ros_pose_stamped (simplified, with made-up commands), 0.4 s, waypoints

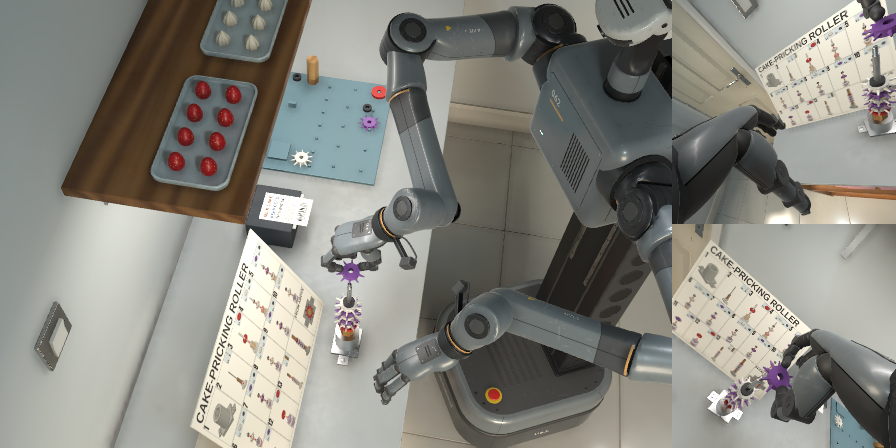R 578 72 1082, 2 0 -100, 93 -38 2, 15, tips 17 24 108, 26 67 109, 6 44 65, -13 42 58. L 530 300 1049, 1 0 -100, -100 0 -1, 96, tips 17 13 122, 29 -106 123, 6 -107 125, -18 -107 121. Base. Camera 841 836 2437, -16 -53 -83, -96 28 1
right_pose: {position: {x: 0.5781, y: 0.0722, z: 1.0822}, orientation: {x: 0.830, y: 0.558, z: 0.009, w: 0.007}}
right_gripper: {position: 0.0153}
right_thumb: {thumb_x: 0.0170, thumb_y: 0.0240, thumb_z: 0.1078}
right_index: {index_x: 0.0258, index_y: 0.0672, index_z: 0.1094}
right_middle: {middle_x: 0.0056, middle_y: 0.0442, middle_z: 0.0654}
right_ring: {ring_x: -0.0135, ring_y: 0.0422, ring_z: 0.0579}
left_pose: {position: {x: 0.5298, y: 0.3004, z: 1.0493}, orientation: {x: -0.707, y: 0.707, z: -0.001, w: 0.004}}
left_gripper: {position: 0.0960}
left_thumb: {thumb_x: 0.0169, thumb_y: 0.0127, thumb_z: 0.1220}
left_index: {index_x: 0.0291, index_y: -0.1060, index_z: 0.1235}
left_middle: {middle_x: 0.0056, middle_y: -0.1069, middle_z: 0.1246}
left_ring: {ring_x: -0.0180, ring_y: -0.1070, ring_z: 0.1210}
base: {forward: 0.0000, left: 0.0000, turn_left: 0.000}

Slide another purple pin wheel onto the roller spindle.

right_pose: {position: {x: 0.5830, y: 0.0870, z: 1.0653}, orientation: {x: 0.841, y: 0.541, z: 0.016, w: 0.012}}
right_gripper: {position: 0.0007}
right_thumb: {thumb_x: 0.0173, thumb_y: 0.0261, thumb_z: 0.1073}
right_index: {index_x: 0.0258, index_y: 0.0623, index_z: 0.1076}
right_middle: {middle_x: 0.0056, middle_y: 0.0442, middle_z: 0.0661}
right_ring: {ring_x: -0.0134, ring_y: 0.0422, ring_z: 0.0578}
left_pose: {position: {x: 0.5299, y: 0.3005, z: 1.0492}, orientation: {x: -0.707, y: 0.707, z: -0.002, w: 0.004}}
